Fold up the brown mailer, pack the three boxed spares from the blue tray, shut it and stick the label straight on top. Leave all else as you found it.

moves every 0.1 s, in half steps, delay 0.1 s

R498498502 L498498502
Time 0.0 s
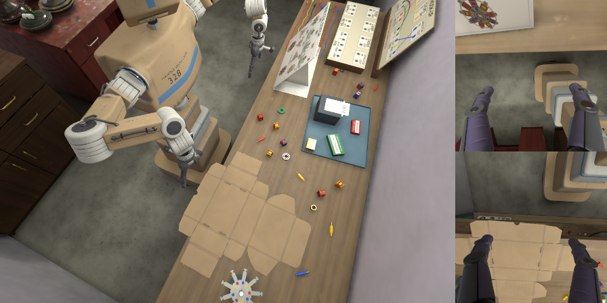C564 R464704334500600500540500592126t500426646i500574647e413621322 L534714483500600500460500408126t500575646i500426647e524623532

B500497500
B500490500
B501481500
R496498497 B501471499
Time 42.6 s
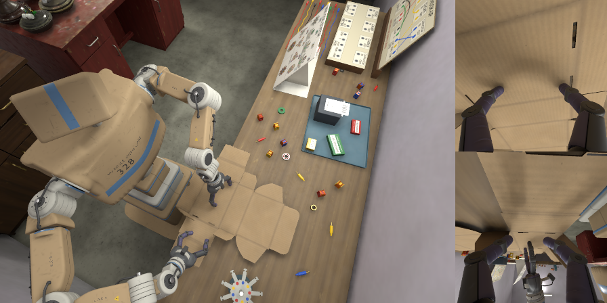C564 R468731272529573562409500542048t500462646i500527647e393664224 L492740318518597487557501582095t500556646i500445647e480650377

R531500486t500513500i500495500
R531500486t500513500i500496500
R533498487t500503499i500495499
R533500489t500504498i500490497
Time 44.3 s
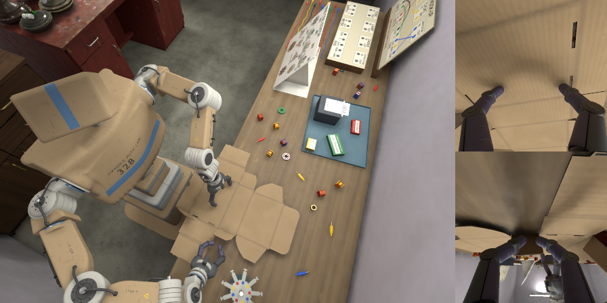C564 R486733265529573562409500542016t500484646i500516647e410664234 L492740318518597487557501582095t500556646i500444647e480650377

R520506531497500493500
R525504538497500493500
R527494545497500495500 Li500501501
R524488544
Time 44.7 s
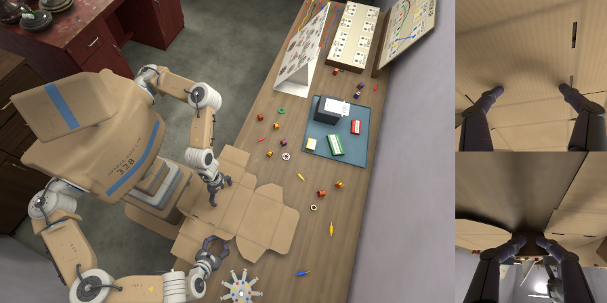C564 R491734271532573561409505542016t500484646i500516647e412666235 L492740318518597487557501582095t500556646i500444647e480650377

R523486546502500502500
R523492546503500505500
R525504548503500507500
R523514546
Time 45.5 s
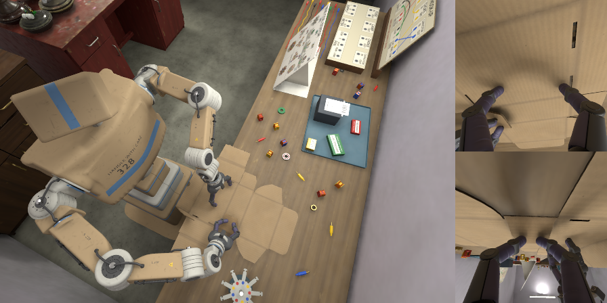C564 R500737287529573562409500542016t500484646i500516647e423669247 L492740318518597487557501582095t500556646i500444647e480650377

R496494497
R489480485
R482468470498500498500
R474464458
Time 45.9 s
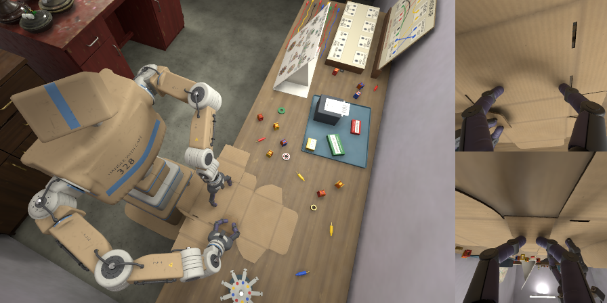C564 R499736285529573562409500542016t500483646i500516647e423669247 L492740318518597487557501582095t500556646i500444647e480650377

R466470450497500495500
R462478449497500493500
R466484456497500493500
R476490470
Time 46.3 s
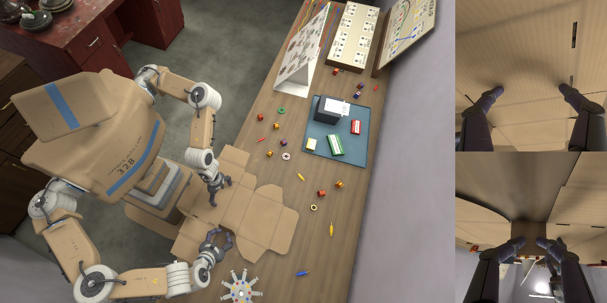C564 R493731275532573561410505542016t500483646i500516647e415665238 L492740318518597487557501582095t500556646i500444647e480650377

R486494487
hold
R498496502498500500500
R500498502
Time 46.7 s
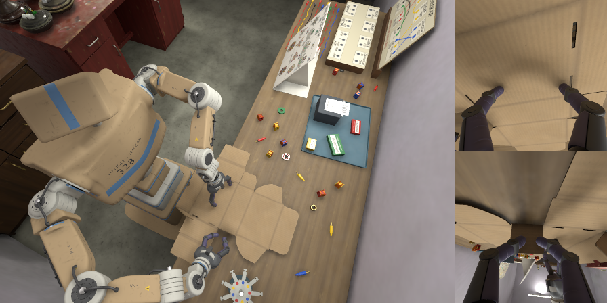C564 R490730272533573560409506542016t500483646i500516647e411664234 L492740318518597487557501582095t500556646i500444647e480650377

hold
R495498503t500494500i500506500
R481496504497500504500t500491500i500510500
R462496506494500507500
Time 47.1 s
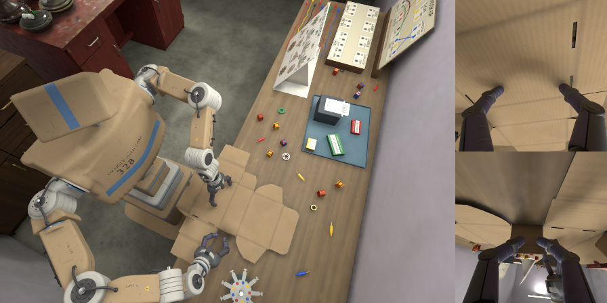C564 R490730272533573560409506542022t500480646i500518647e410664234 L492740318518597487557501582095t500556646i500444647e480650377

R434494511492502511500i500505500
R411496516489504514500e448476465
R399498524486512519500
R398504536483524523500
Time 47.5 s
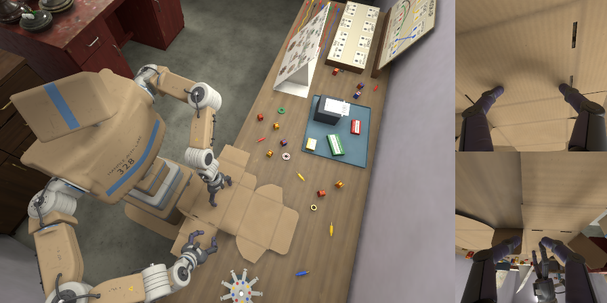C564 R475730273528579554410502544034t500474646i500525647e402661229 L492740318518597487557501582095t500556646i500445647e480650377

R398512546480536527500
R399516554478544526500
R407516556478548526500
R421514555479550522500e545468530
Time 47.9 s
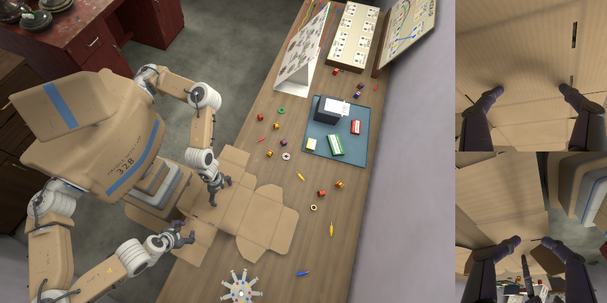C564 R455733282526590535426496567034t500474646i500525647e395658225 L492740318518597487557501582095t500556646i500444647e480650377

R442512551482554517500
R466508546484552509500
R490504547489544504500
R504502550494534501500
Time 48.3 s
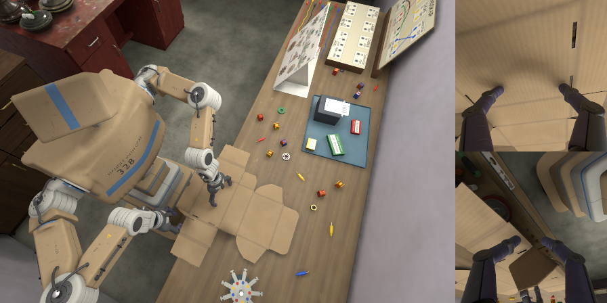C564 R445735291527595514455500589034t500474646i500525647e407652233 L492740318518597487557501582095t500556646i500444647e480650377

R513498548498520502500
R518494541
R521490527500498502500
R524484511498490502500
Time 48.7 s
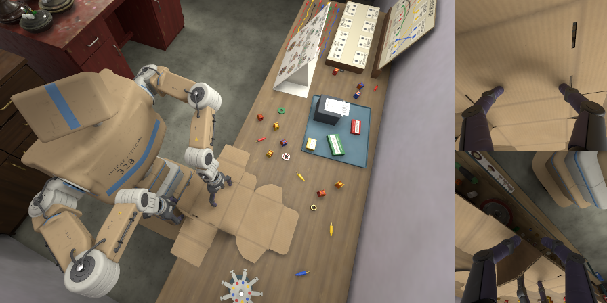C564 R448735300527596509466501594034t500474646i500525647e419649246 L492740318518597487557501582095t500556646i500444647e480650377

R526480501498480502500 Lt500498500
R527480499498472502500
R524484501496460501500
R523486507492450498500
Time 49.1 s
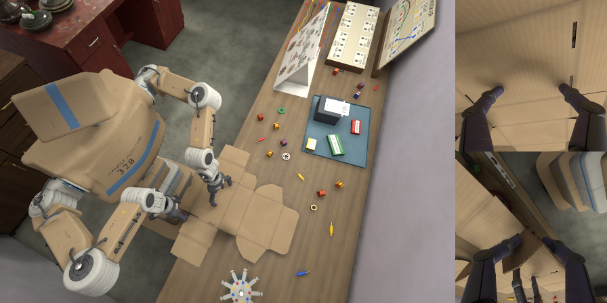C564 R453732300524596511452502587035t500474646i500525647e419648247 L492740318518597487557501582095t500556646i500444647e480650377

R520488510489442494500
R517492516487442493500e508488512
R513494517487444493500e510490519 Lt500498501
R510494519487446493500e509488516
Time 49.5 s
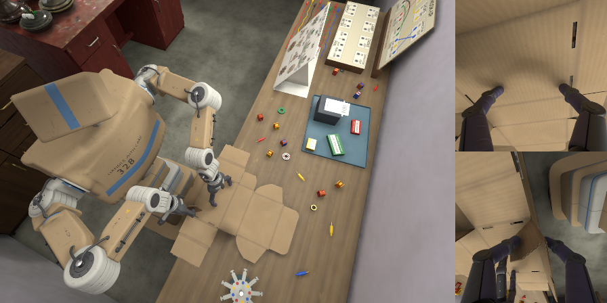C564 R457730302522597512422510561036t500474646i500526647e419646248 L492740318518597486557501582095t500556646i500444647e480650377

R507494516491456494500
R504496511493470494500i500499499
R500498508496484497500
Ri500498499
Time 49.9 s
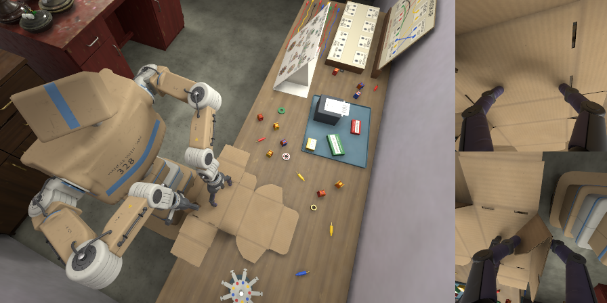C564 R459730305523597513408517536036t500474646i500526647e421645251 L492740318518597487557501582095t500556646i500444647e480650377

R500498502 Li500501500
hold
hold
Ri500498500
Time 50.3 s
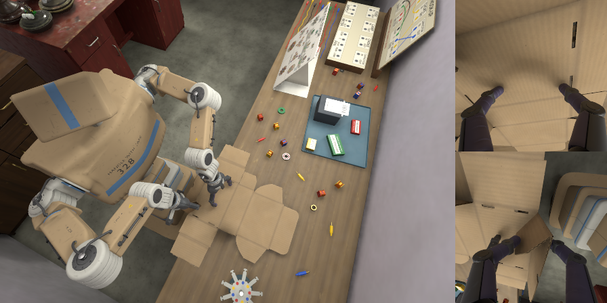C564 R459730305523597513408517535036t500474646i500526646e421645251 L492740318518597487557500582095t500556646i500444646e480650377

hold
R500498500
Li500501501
hold
Ri500497500 Li500502502
hold
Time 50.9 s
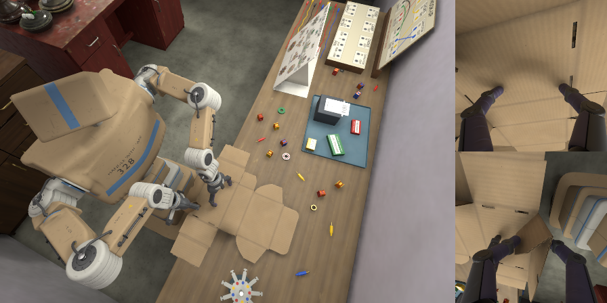C564 R459730305523597513408517535036t500474646i500526647e421645251 L492740318518597487557500582095t500556646i500444646e479650377

Rt500503499i500495499
R498498502t500506499i500491498
R496500501t500505499i500493498
R493500503t500504499i500493498
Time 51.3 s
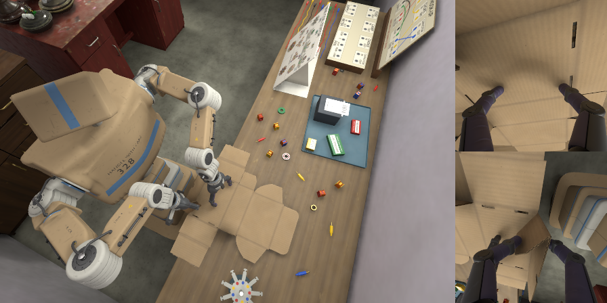C564 R459730305523597513408517535030t500477645i500523646e421645251 L492740318518597487557501582095t500556646i500444647e480650377

R491500502t500504499i500494498
R491500502i500495499
Rt500504499
R496500501i500496500
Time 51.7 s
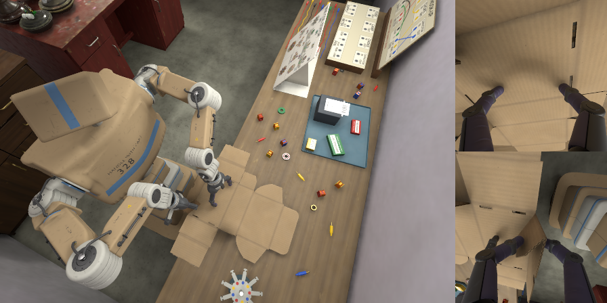C564 R457731305523597513408517535022t500480645i500519645e421645251 L492740318518597487557501582095t500556646i500444647e480650377

Rt500503500
R498498502t500503500i500495499
Rt500503500i500495499
Rt500504499i500494498
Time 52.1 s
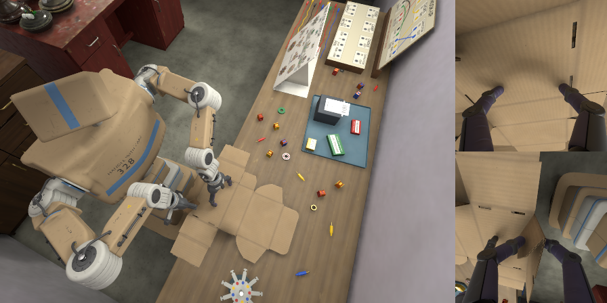C564 R457731305523597513408517535019t500482645i500518646e421645251 L492740318518597487557501582095t500556646i500444647e480650377

Rt500504499i500493498
Rt500504499 Li500502500
Ri500493498
Rt500504499i500493498
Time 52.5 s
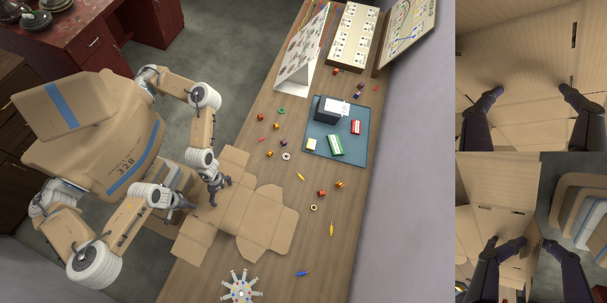C564 R457731305523597513408517535014t500485644i500515645e421645251 L492740318518597487557501582095t500556646i500444647e480650377

hold
hold
Rt500503499i500494498 Li500502501
hold
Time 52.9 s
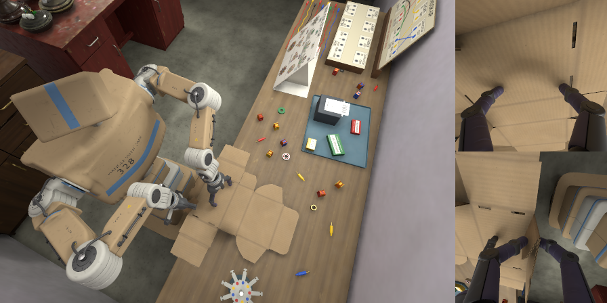C564 R457731305523597513408517535010t500487644i500513645e421645251 L492740318518597487557500582095t500556646i500444646e480650377

hold
hold
Ri500494499
Rt500502500i500495499 Li500502502
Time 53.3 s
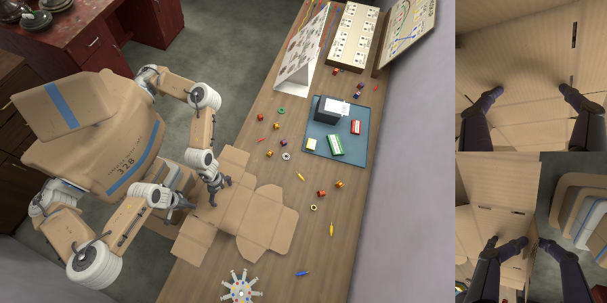C564 R457731305523597513408517535008t500488644i500512645e421645251 L492740318518597487557500582095t500556646i500444646e480650377

Rt500501500i500498499
R500498500t500499500i500501500
R499498496504504503500t500497500i500504500
R498500489507506504500t500495500i500505500
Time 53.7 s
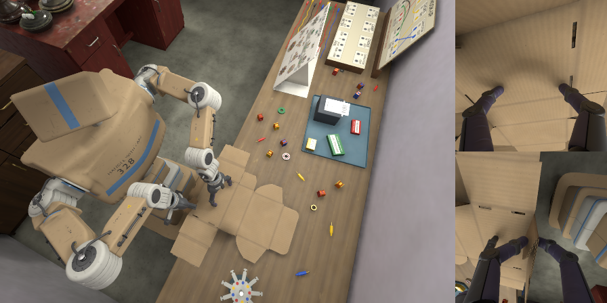C564 R457731305522597513408517536010t500487644i500513645e421645251 L492740318518597486557501582095t500556646i500444647e480650377

R494500478511508504500t500484500i500516500
R489500467515510505500t500478500i500521500
R477502454520512504500t500481501i500519501
R467502442524512503500t500493501i500508501
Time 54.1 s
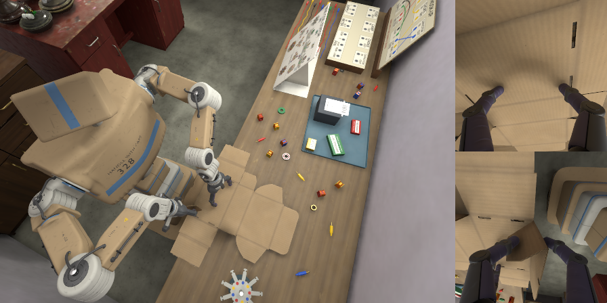C564 R456731300520596520410510543046t500468645i500530646e416648244 L492740318518597486557501582095t500556646i500444647e480650377

R468500440527522506500t500501501i500500501
R474498448530534512500
R484496458532546521500 Lt500498501i500502500
R491494463535556528500 Li500502500
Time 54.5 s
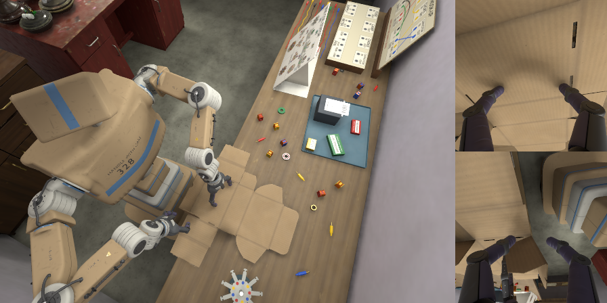C564 R450731289520591535420495559052t500466646i500534647e400655228 L492740318518597486557501582095t500556646i500445647e480650378

R496492469536562532500e452520476
R496494471536562532500
R496494469536562532500
R494494468536562532500
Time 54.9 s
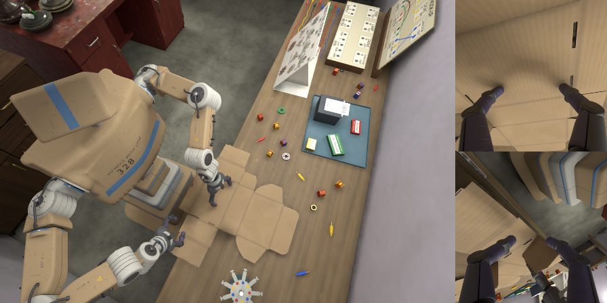C564 R449730282519584550456462581051t500466646i500533647e388660222 L492740318518597487557500582095t500557646i500445646e480650377

R494492470538564532500
R494492470537562530500 Lt500497500
R494492470538564532500
R494494470536564532500
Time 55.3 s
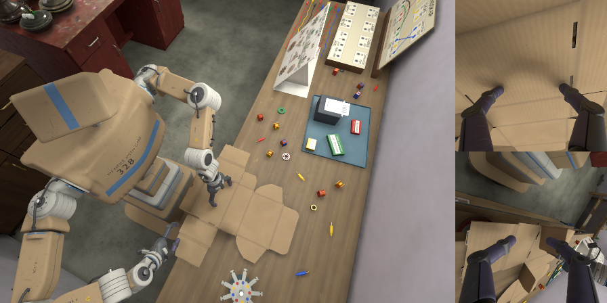C564 R448729275527574561505435576051t500466646i500533647e377666219 L492740318518597487557500582095t500556646i500445646e480650377

R492494470536564532500
R492494472536562532500
R488498471539562531500 Li500502502
R484502468543562527500
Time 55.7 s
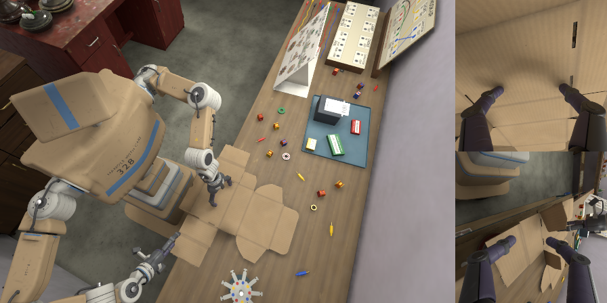C564 R447728269540565565550426544051t500466646i500533647e365670218 L492740318518597487557501582095t500556646i500444646e480650377

R469516463549558520500
R453530460552554513500
R445544458556550508500
R449550461553546501500 Li500502501
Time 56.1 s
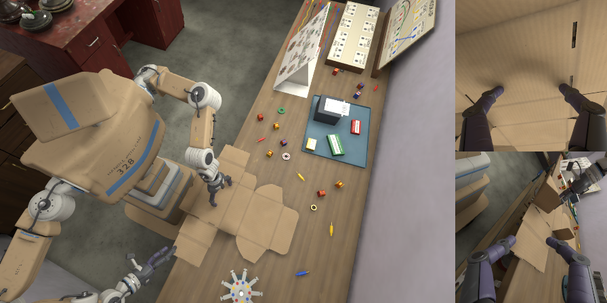C564 R440732260558549565568427493051t500466646i500533647e348673219 L492740318518597486557501582095t500556646i500444647e480650378

R463566470542534496500
R481578484528520492500 Lt500497501
R501580504517510489500e557558493
R512574519510504490500
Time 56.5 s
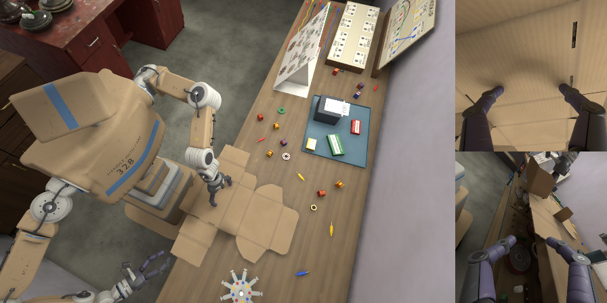C564 R434747255572529562562433460051t500466646i500533647e344678221 L492740318518597486557501582095t500556646i500444647e480650378

R523548535
R528522551503500496500
R529486549498500498500
R525458536496496499500 Li500502500
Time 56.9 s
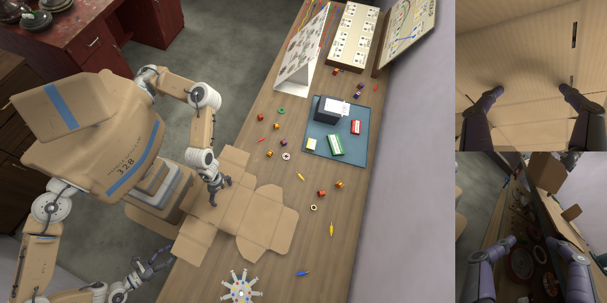C564 R438755262574524563559432457051t500466646i500533647e354688221 L492740318518597487557501582095t500556646i500445647e480650378

R525436516490490498500
R531424500484484497500
R540420494477478491500
R548422494474474488500
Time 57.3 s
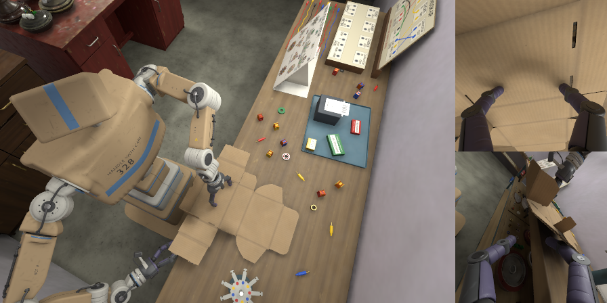C564 R444743265569528566561427467050t500466646i500533647e354682220 L492740318518597487557500582095t500556646i500444646e480650377

R556426497468468485500 Li500502501
R561428502463466482500i500501500
R561430513457462483500e573456495
R559432522451460482500i500502499e584446497
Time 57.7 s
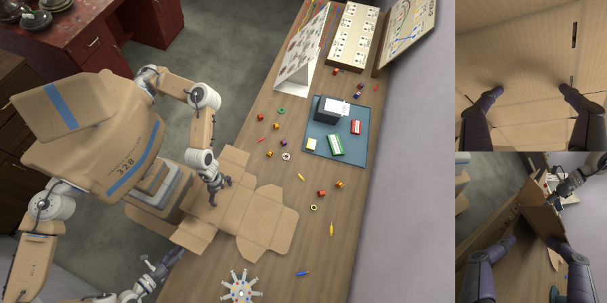C564 R456728264557537573555417499050t500466646i500532647e361676218 L492740318518597487557500582095t500556646i500444646e480650377

R553440531446458483500e589438504
R546446542444458484500i500503500e590430517
R544450552439460487500 Li500502502
R543458560440466492500i500503501
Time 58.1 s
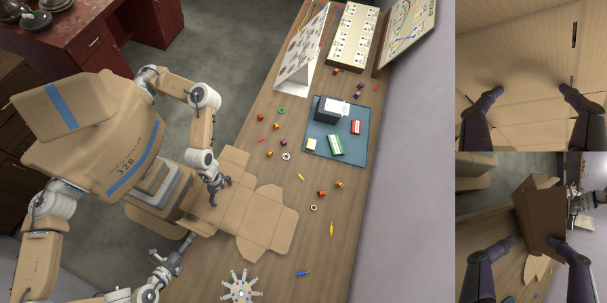C564 R466717271541559570538420545050t500466646i500533646e378664219 L492740318518597487557500582095t500556646i500444646e480650377

R534470560452478496500
R529480555465486499500
R513490527
R495500493504502499500
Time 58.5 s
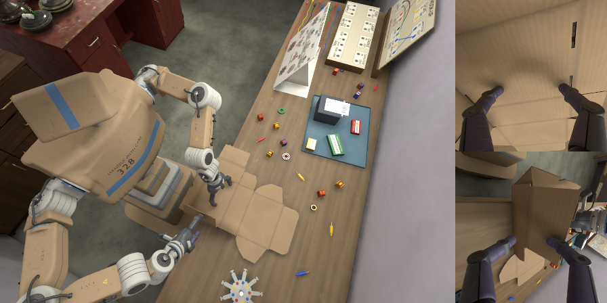C564 R473713282533577554527437573051t500466646i500534646e394650227 L492740318518597487557501582095t500556646i500444647e480650377

R475512462524512501500
R462522445542520503500
R457532442554528507500
R457540444557536510500
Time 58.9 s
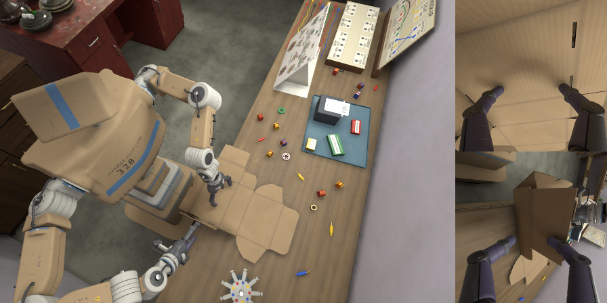C564 R468716273538566565535425556052t500466646i500534647e387656222 L492740318518597487557501582095t500556646i500444647e480650377

R454546445549534512500e422558482 Li500502500
R452548445536526512500i500499500 Lt500497500
R459540453519514506500
R467532462505506503500
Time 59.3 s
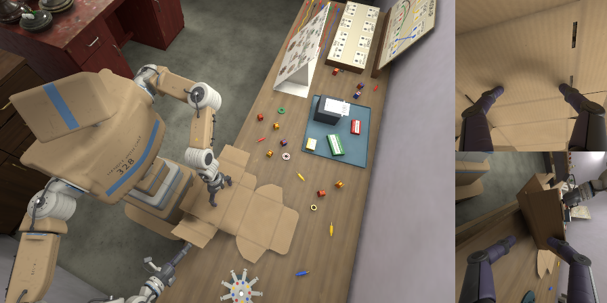C564 R458725262549547574550416521052t500466646i500534647e370668218 L492740318518597487557501582095t500556646i500444646e480650377

R480516479
R491506492
Lt500497501
hold
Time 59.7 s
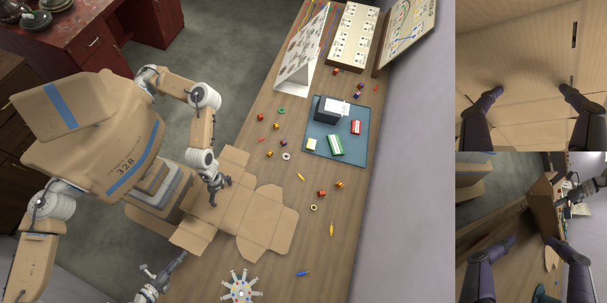C564 R455729257549547573550416520051t500466646i500534647e366670218 L492740318518597487557501582096t500556646i500444646e480650377

hold
Li500503502
hold
R501496504
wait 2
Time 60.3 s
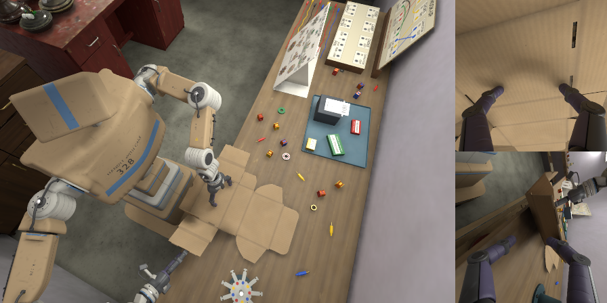C564 R455728258549547573550416520051t500466646i500534647e366670218 L492740318518597487557501582095t500556646i500444647e480650377

hold
R498486491491496502500t500490500i500509500 Li500502500
R496472481481490504500t500481500i500519500 Lt500486500i500520500
R497452473464482505500 Lt500473498i500538496
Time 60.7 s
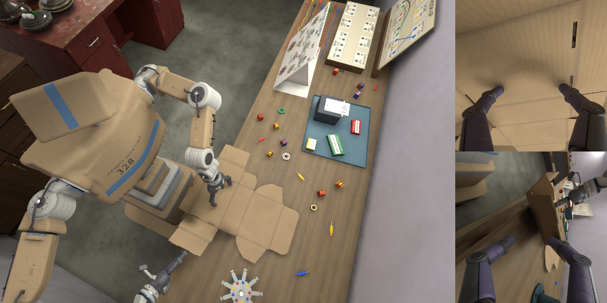C564 R455727256548550572551417524061t500461646i500538647e367670218 L492740318518597487557501582095t500556646i500445647e480650378

R499442475452476506500 L499512504t500464496i500550491
R502432488440472506500 L499504506t500472497i500540493
R505432507434472505500 L495492503t500491500i500508500
R505438524432474504500e552402533 L503470513493498503500t500526503i500463506
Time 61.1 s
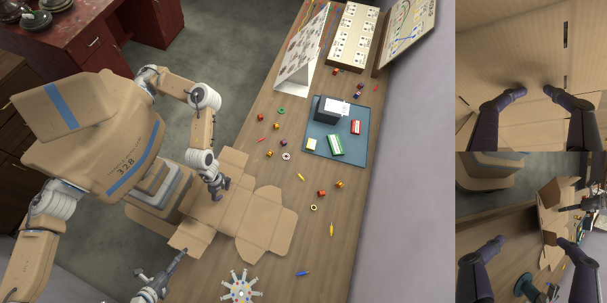C564 R455716252535574557546433558088t500447646i500552647e373657219 L492740319518598488557500582021t500526643i500488640e480650377

R507442534434476503500 L515452526488496508500t500530502i500460505
R504464527456484503500 L515462526t500520500
R501486515 L507484514495498503500t500505499i500488499
hold
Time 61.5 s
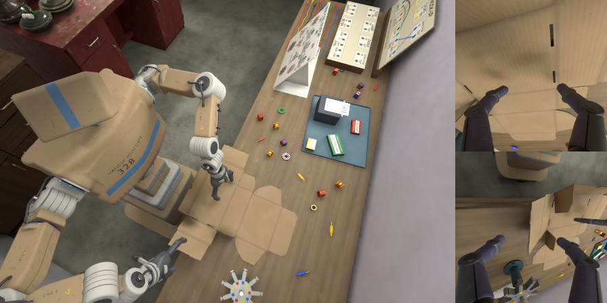C564 R456708256527591531538461584089t500447646i500552647e382640226 L495733322515597483556506583087t500554646i500450646e483646385

Li500498500
hold
hold
R508490539483498503500 L523480537488494510500
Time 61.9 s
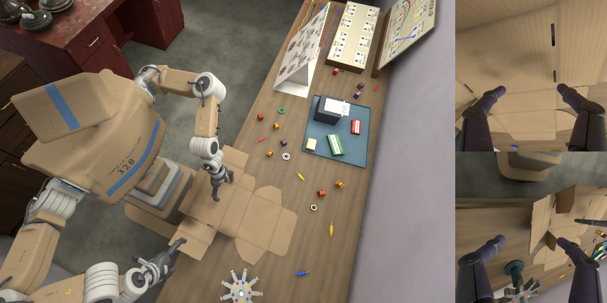C564 R456708256527591531538461584089t500447646i500552647e382640226 L495733322515597482555507583089t500553646i500448646e483646385

R519488574469496504500 L549464567474490519500
R529492606464496505500 L566460587462490527500
R530504619470500506500 L566466583455494527500
R530512621474504507500e607462606 L564474564447500528500
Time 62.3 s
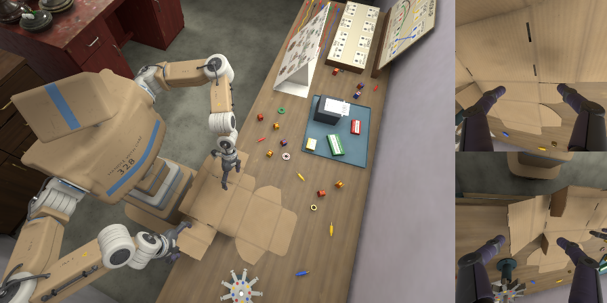C564 R460707271523596513537479591089t500447646i500552647e393633234 L504727334503593464548530583089t500553646i500448646e491647407

R531516617476506505500 L564484548442508525500
R529524616481504504500 L561492541436512521500
R525534616485502503500 L558498537435514517500
R519544604489502504500 L543512529436516511500
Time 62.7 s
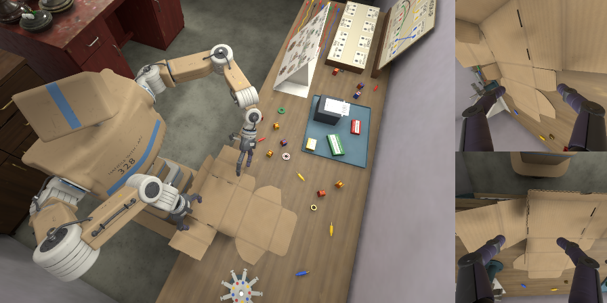C564 R467712294519598497540495591089t500447646i500552647e414627257 L517724343486570430544568559089t500553646i500448646e493660435

R511554586493500503500 L526524522442516504500
R499566563498500502500e544540562 L511530517455512499500
R489572541e533542536 L500526508470506496500
R483576525e528546522 L496516501484502499500
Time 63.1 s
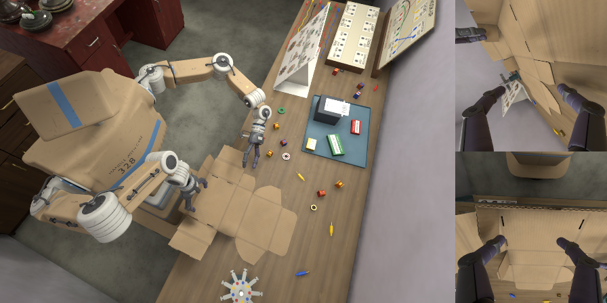C564 R469724311517598492541500591089t500447646i500552647e426633276 L522728347476541412546585527089t500553646i500448646e491676442

R480572518
R484556509 L496498499498500500500
R489536506 L496496499
R491524502
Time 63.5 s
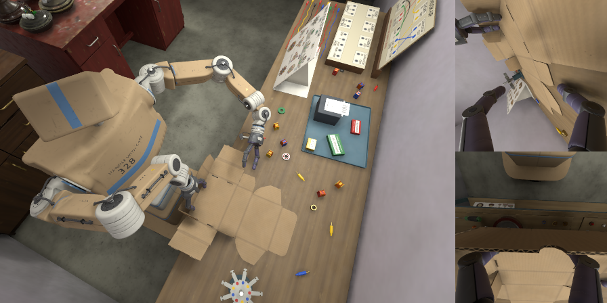C564 R466738314517598492541500591089t500447646i500552647e431641279 L522730348476537410547586522089t500553646i500448646e490680442

R494516501
R494510499
R494508499
R494506501
